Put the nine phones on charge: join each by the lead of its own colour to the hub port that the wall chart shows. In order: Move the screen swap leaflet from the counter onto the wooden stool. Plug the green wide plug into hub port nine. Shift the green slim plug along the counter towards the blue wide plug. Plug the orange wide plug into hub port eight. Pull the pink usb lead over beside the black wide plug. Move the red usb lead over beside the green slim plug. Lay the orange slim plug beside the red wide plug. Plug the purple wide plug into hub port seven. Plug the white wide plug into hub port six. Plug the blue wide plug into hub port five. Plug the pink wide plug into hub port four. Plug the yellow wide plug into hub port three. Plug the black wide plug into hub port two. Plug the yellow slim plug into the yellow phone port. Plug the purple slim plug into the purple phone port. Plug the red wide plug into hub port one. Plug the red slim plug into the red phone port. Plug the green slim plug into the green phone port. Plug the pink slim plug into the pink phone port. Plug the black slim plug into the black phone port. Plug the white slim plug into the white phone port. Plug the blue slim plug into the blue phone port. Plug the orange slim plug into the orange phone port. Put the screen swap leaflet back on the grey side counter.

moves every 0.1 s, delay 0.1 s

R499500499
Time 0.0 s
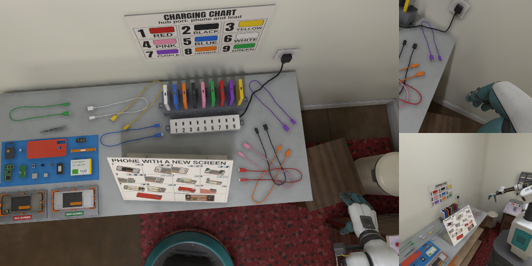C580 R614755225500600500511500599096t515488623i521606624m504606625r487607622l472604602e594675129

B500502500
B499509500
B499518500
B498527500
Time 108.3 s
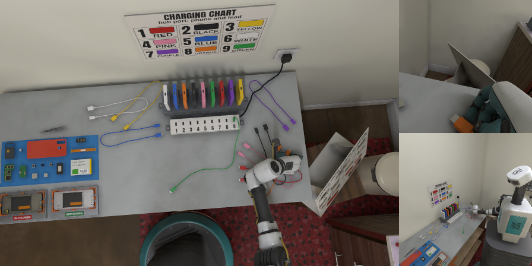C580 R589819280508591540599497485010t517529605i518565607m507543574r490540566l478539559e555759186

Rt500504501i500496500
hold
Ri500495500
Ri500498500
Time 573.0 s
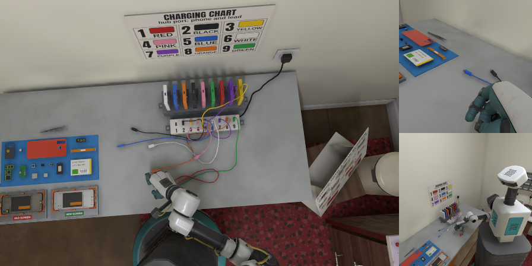C580 R451796247456588480454497589010t518529607i518565608m507543574r490540566l479539560e545758183

hold
hold
R498502500
hold
hold
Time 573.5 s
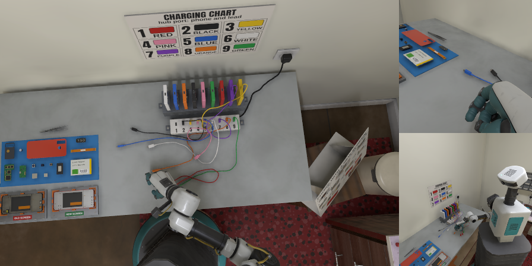C580 R451796247456588480454497589010t518529607i518565608m507543574r490540566l479539560e545758183

hold
B500500495
B500501481
B501501463
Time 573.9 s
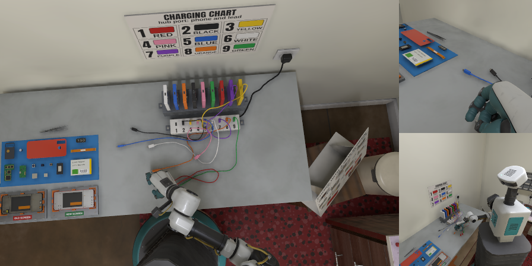C580 R453796247456588481456498590010t518529607i518565608m507543574r490540566l479539560e545758181

R499501499 B501501451
B501502449
B501502457
B501501474
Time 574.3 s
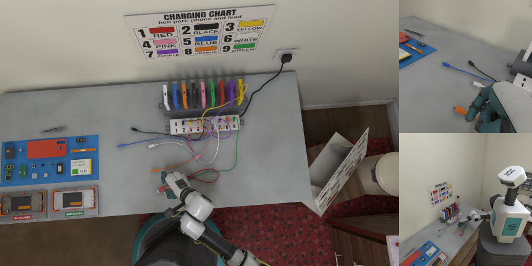C580 R467796248453587487469497595010t518529607i518565608m507543574r490540566l479539560e549758169

hold
hold
hold
hold
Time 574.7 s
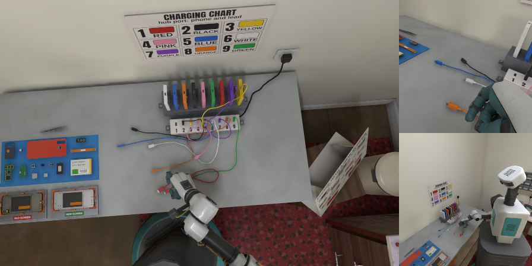C580 R468796248453587488471497596010t518529607i518565608m507543574r490540566l479539560e549758167

R497514499
R494526499501501500500
R490529498
R489524497
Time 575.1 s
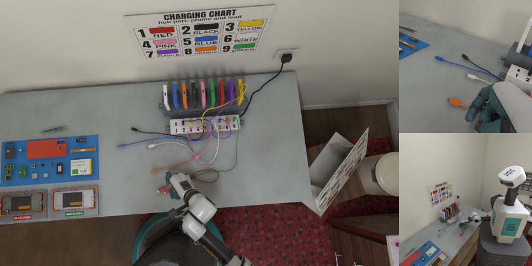C580 R467803248453587489471497596010t518529607i518565608m507543574r490540566l479539560e544761164

R493514498500500500500
R497506499
hold
hold
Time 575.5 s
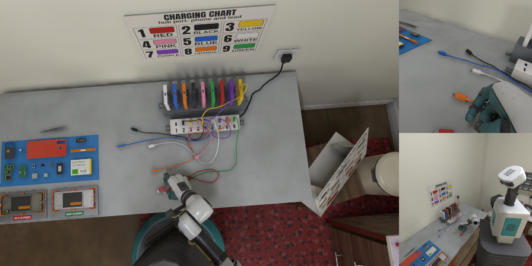C580 R464808247453587489471497596010t518529607i518565608m507543574r490540566l479539560e536765160

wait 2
R496505499500501500500
R494510498500503500500
R492512498500504500500
R492512498500503500500
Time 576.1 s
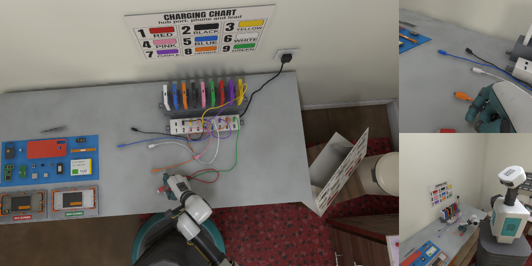C580 R463810247452587490473497596010t518529607i518565608m507543574r490540566l479539560e533766158

R492512499500503500500
R493512499500503500500
R493511498500503500500
R493511498
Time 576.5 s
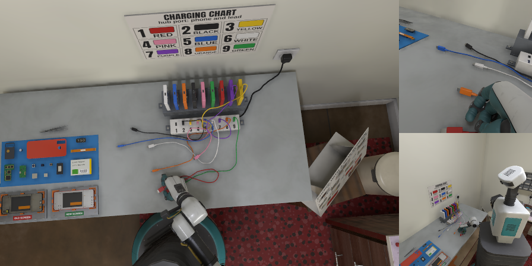C580 R461814246452587492478497597010t518529607i518565608m507543574r490540566l479539560e526769155

R493510499
R494509499
R495508499
R497507499
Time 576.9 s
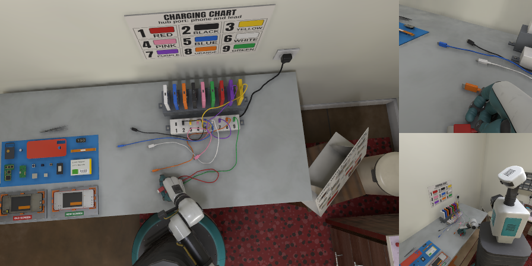C580 R458818246451587493479497598010t518529607i518565608m507543574r490540566l479539560e521770153

R498506500t499500500
Rt498500500
Rt498505500i500495500
hold
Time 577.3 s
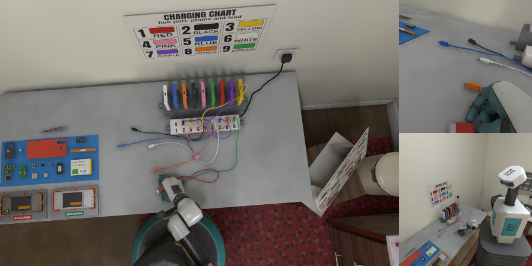C580 R457819246452587493479497598010t519529606i518565608m507543574r490540566l479539560e520770153

Ri501495500
Rt499500500i500498499
Rt499505498i501494497m500500498r500500498l500500498
Rt500510496i502490495m500500497r500500497l501500497
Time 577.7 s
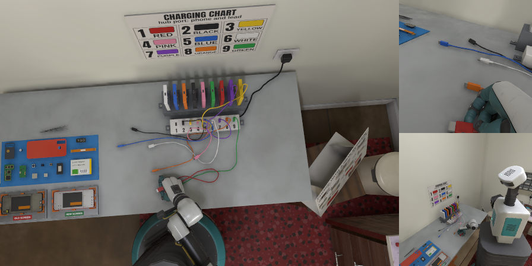C580 R457819246452587493479497598006t519532606i518561608m507543574r490540566l479539560e519770153

Rt500512495i502489494m500500497
Ri502489494m500500497r500500497l501501497
Rt500512495i502488494m500500497r500500497
Rm500500497l500500498
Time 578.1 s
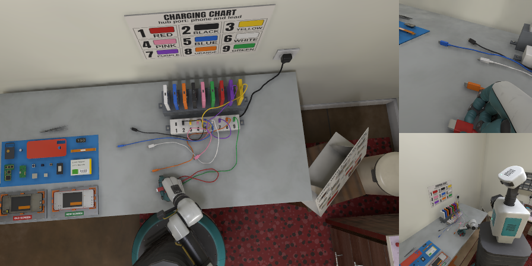C580 R457819246452587493479496598004t519533605i518560607m507544571r490540563l479539557e519770153

Rm500500497r500500497l500500498
hold
Rm500500497r500501497l500501498
R499503499
R499498499t499510496i502490495m500500497r500501498l500501498
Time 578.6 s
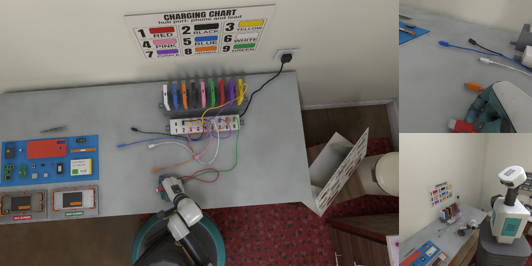C580 R457819246452587493479496598004t519533606i518560607m507544566r490540558l479541553e520770153

R499490499t499509496i502490496m500501498r500501498
R499479500t499507497i501492497m500501498
R500472501500499499500t499504499i501495498r499501499l500501499
R498462507503496497500t500503499i501496498r499502500
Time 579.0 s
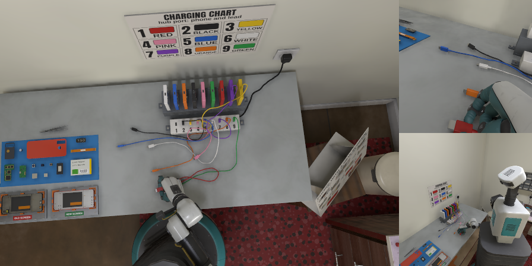C580 R457811246452587493479497598004t518533606i518560608m507545563r490541556l478541551e520770153

R495454515505493495500t500503499m500500501l500500501
R493448522506492492500r500500501
R493447529506493489500m500500502
R493453538506496485500r500500501
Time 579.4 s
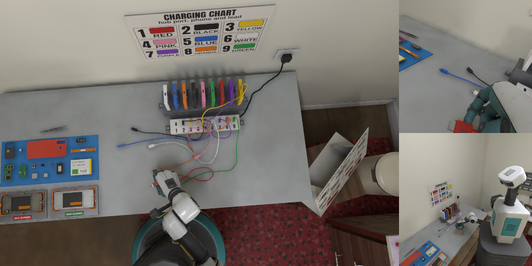C580 R456793253460592495470492595005t518533607i518560608m507545564r490542557l478542552e520772161

R494462547505499481500r500500501
R497474552504504477500
R502483554505509474500t500504498
R508496547506513471500i501495498m500500499r500500499
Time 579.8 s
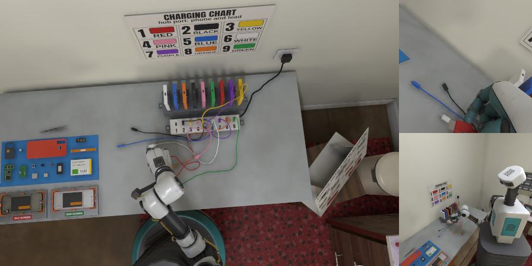C580 R456779273488599502470495595005t518533607i518560608m507545565r490542558l478541552e501774185

R512507539508515469500t500505497i501494497r500501499l501500499
R514514533510515468500t500506497m500500498r500501498
R515517528511514468500t500507497i501493496l500500499
R515519524513512468500
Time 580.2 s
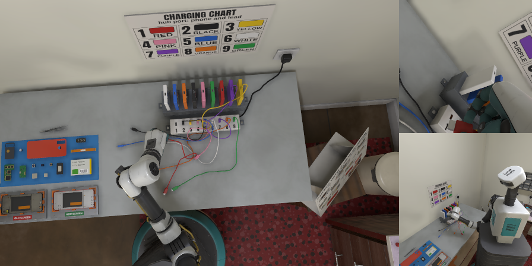C580 R464780290532594510488494599004t518533606i519560608m507545563r490543557l478541551e481770195

R514521522515511468500
R514523519515509468500
R514525517515507469500
R513525515514505472500t500506497i501494497
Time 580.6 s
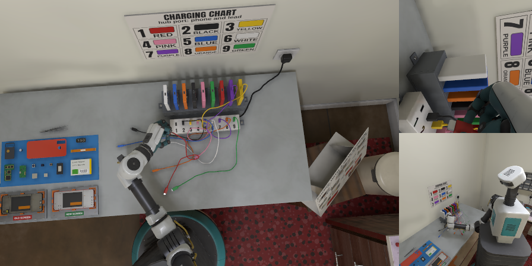C580 R473788301576562518497475597004t518533606i518560608m507545563r490543556l478541551e477768200

R510524514511503476500t500503498i501496498
R506522515499501484500i500496498m500500501r500500501
R501520516487500493500t500504498l501500501
R499516514484500498500t500505498i501495497l501500500
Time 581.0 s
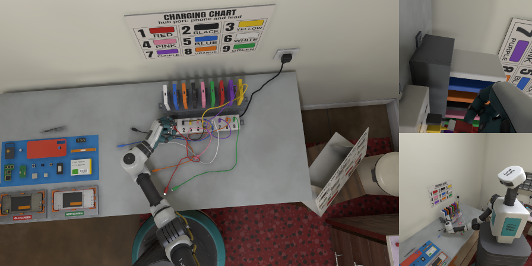C580 R476796306589541518494473596004t519533606i518560608m507545563r490543557l478541551e476764207

R498512510487499500500i501494497r500500499
R499507505493499500500t500506497m500500499
Rt500505498
Rt500503498i501496498
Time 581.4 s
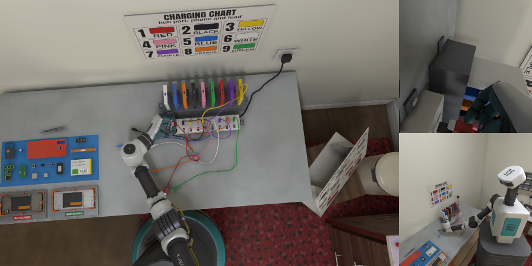C580 R476800310590543512493488599004t519533606i518560608m507545563r490543556l478541551e473759215

Rt500503499m500500501r500500501l500500501
Rm500500502
Rt499503499i500497498r500499502l500499502
Rm500500502
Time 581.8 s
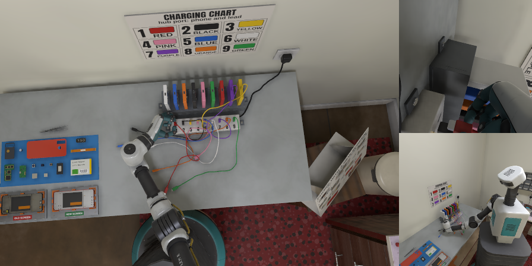C580 R476800310590543512493488599005t519533606i518560608m507545564r490543557l478541552e473759215

R500500498
hold
hold
hold
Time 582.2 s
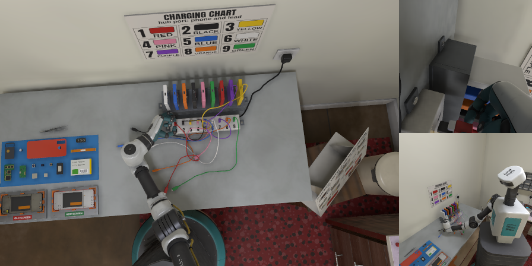C580 R476800310590543512493488599005t518533606i518560608m507545566r490542558l478540553e473760214

hold
hold
hold
hold
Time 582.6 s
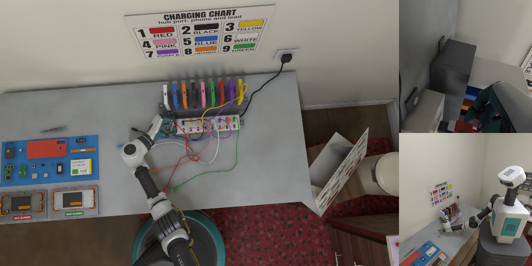C580 R476800310590543512493488599005t518533606i518560608m507545566r490542558l478540553e473760214

hold
hold
hold
hold
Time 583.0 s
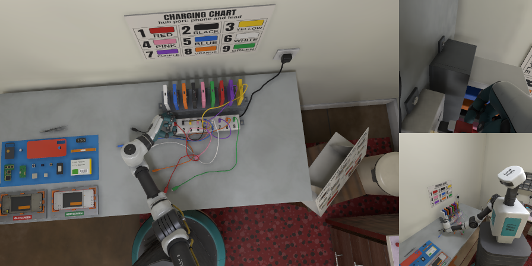C580 R476800310590543512493488599005t518533606i518560608m507545566r490542558l478540553e473760214

hold
hold
hold
hold
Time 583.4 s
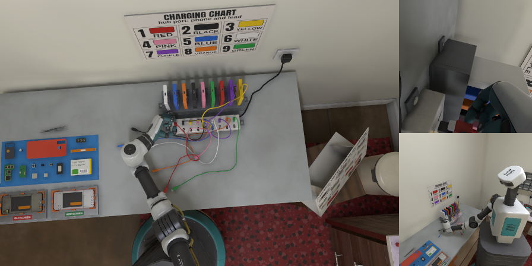C580 R476800310590543512493488599005t518533606i518560608m507545566r490542558l478540553e473760214

R500504503501500501500t500504498i501496498
R501507505501500502500t500505498i501494498m500500499r500501499l501501499
R501508505501500502500t500506497m500500498
R500507502r500501498l500501498
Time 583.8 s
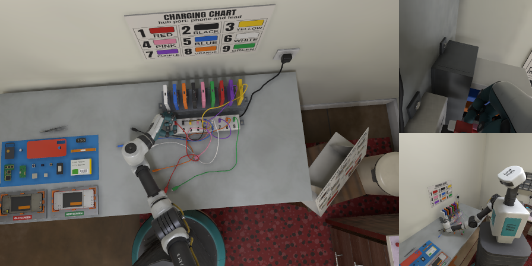C580 R476802311589544512493487599004t518533606i518560608m507545565r490542558l478541553e473759216

Ri501494497m500500498
hold
hold
R500501499
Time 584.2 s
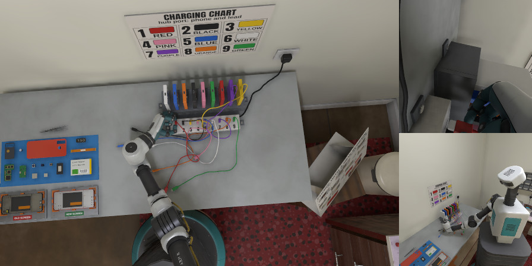C580 R476803312589545512493487599004t518533606i518560608m507545563r490543556l478542551e473758217

hold
hold
hold
hold
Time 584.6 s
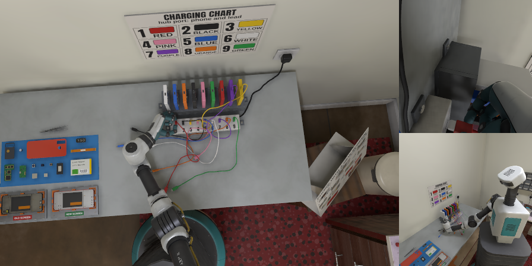C580 R476803312589545512493487599004t518533606i518560608m507545563r490543556l478542551e473758217

hold
R499502499
R499503499
R499503500
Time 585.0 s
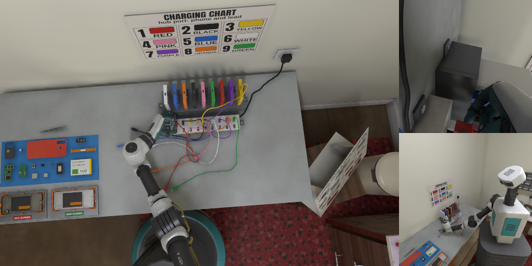C580 R476804312589545512493487599004t518533606i518560608m507545563r490543556l478542551e473758217

R499502500
R500503499
R500503499
R500503499
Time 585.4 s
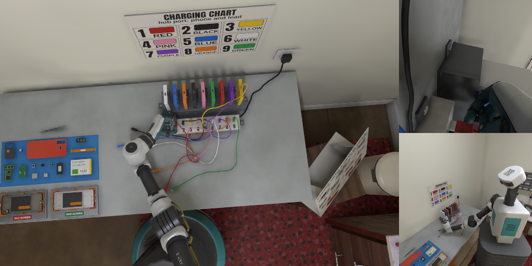C580 R476804312589545512493487599004t518533606i518560608m507545563r490543556l478542551e472757217

Rt501507497i501492496
Rt502508496i502491495
Rt502509496i502490495
Rt502511495i502489494
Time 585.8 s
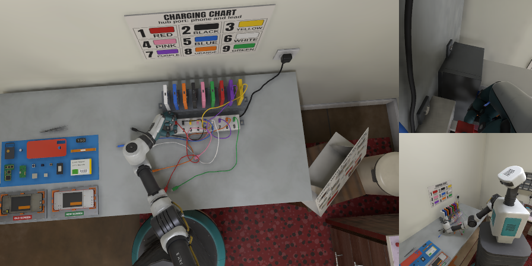C580 R476805312589545512493487599004t518533606i518560608m507545563r490543556l478542551e472757218

Rt502512494i502488493
Rt502513494
hold
hold
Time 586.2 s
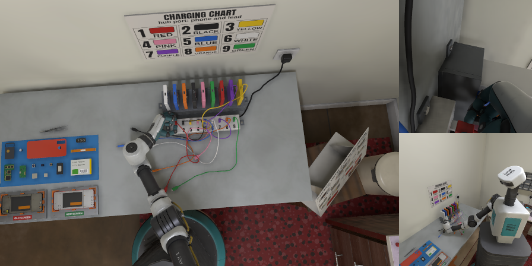C580 R476805312589545512493487599004t518533606i518560608m507545563r490543556l478542551e472757218

hold
hold
hold
R500504499501496500500t502515492i503485491
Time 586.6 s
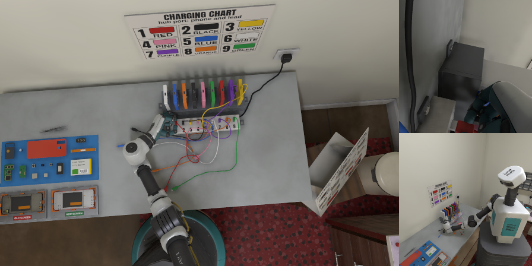C580 R476805312589545512493487599004t518533606i518560608m507545563r490543556l478542551e472757218

R500505498501493500500t504522487i505479486
R501506497501497499500t504523486i505478485
R500506498500503499500i504478484
R499506499500508500500
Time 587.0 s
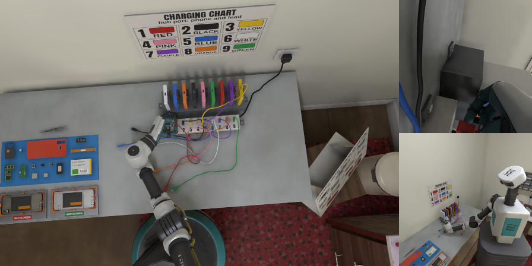C580 R477805312588544517489485598003t517534606i518560608m507545563r490543556l478542551e475760215

R498506499500509500500i505478485
R499506498
R499506497500499500500
R500507497500496500500
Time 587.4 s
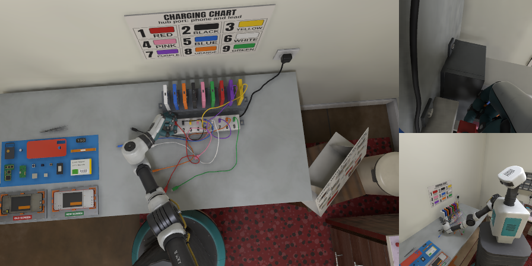C580 R476806312589544509497484599003t516534606i518560608m507545563r490543556l478542551e470754221

R500508497500496500500
R499508497500497500500
hold
hold
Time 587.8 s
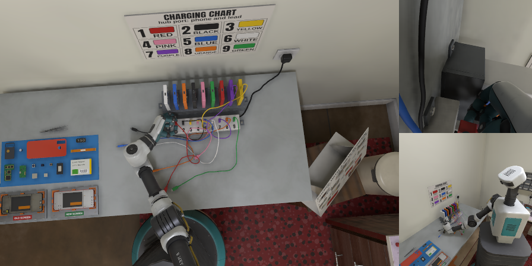C580 R477806312589544515492483598002t516535606i518560609m507545563r490543556l478542551e472757218

hold
R499508499497505500500
R499508499495508500500
R500509499496504500500
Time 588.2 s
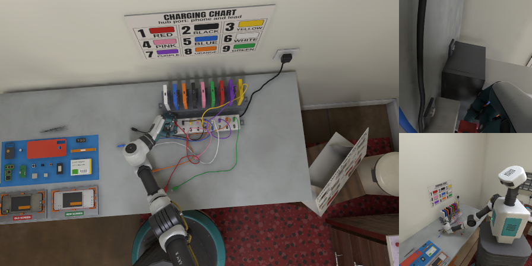C580 R476806311589544511496484599002t516535606i518560609m507545563r490543556l478542551e471755219

R501510499497497499500
R502510499497490499500t504522486i505477483
R501510498497488499500
R500510498498494499500
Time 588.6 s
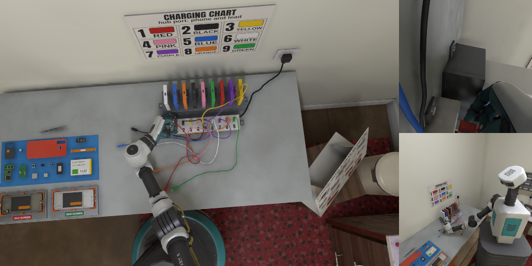C580 R476806312588545517489484598002t516535605i518560609m507545563r490543556l478542551e473757217

R500510498498502499500
R500510498498506500500
R501511498499506500500
hold
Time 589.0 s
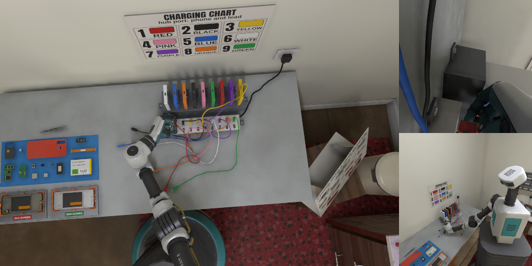C580 R476807311588545516490483598002t515535606i518560610m507545563r490543556l478542551e473758216

R502510498
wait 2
R502509497
R502509496
R501509495
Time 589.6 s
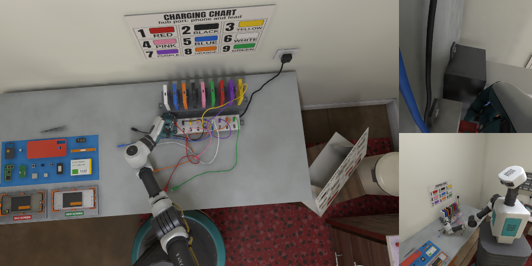C580 R476807311588545516491482598002t515535606i518560610m507545563r490543556l478542551e473757217

hold
R501510496
hold
hold
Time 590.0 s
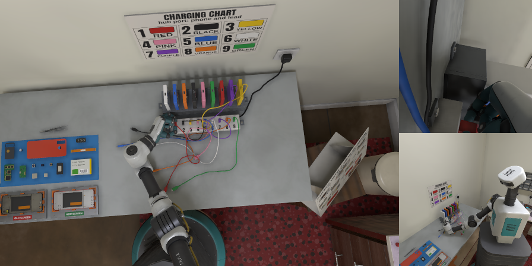C580 R476807311588545515492482598002t515536606i518561610m507545563r490543556l478542551e472757217

R501504498
R500499499t504516490i504481487
R499498499t501506497i501493496
R499499499t499499500i500501500
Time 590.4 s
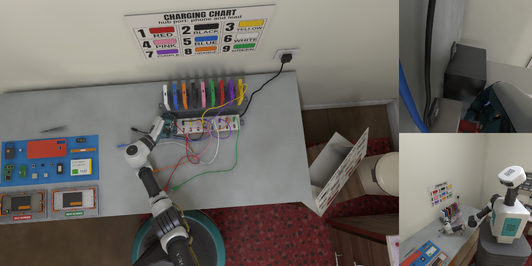C580 R476807311588545515492483598002t516536606i518561610m507545563r490543556l478542551e473758217

Rt498496501i499503500
Rt499494501i500505499
Rt500493500i499506498m500499505r500499502l501499504
Rt502497500i500505497m500500506r500498507l500499503
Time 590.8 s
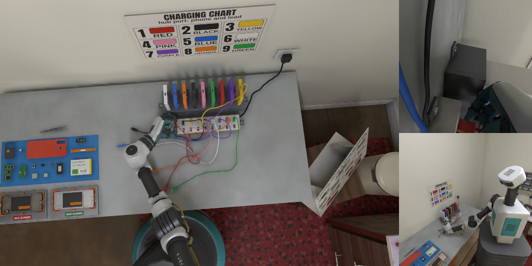C580 R476807311588545514492484598007t515532607i517563610m507545563r490543556l478542551e473758217

Rt502499500i500504497m500500506r500498506l501498506
R498499502i500503497m499500506r500499503l500499503
R493495502m499499505r500500502l500500503
R488491501i500501498r500500502l500500502
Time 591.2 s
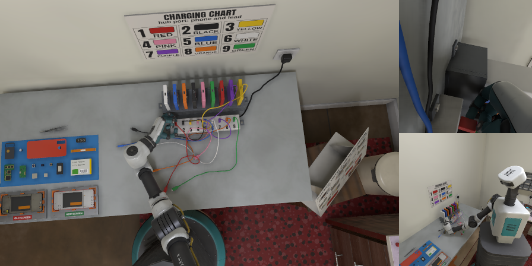C580 R476807310588545514492484598011t517529607i517566608m507544570r490541562l479539557e473758216

R484486498m500500502
R484484493t500502500i500497501r500500503l501499502
R482479490499500500500
R482477488497500502500i500496501
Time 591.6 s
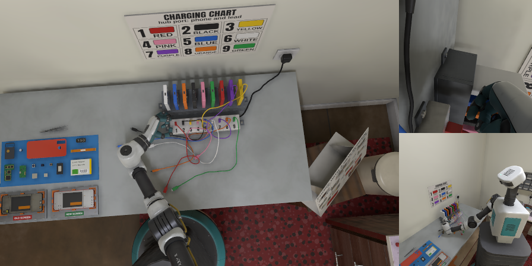C580 R471802310588545514492485599011t517529607i517567607m506543574r490541565l479539559e470758215

R486478486493499508500t500501499i500499500
R492481485490497514500t501508496i501492496m500500498r500500498l500501498
R497483480488496517500t501501499i501496499m500501500r500500499l500501500
R500485476486495519500t501507497i501491496m500500498r500500497l500500498
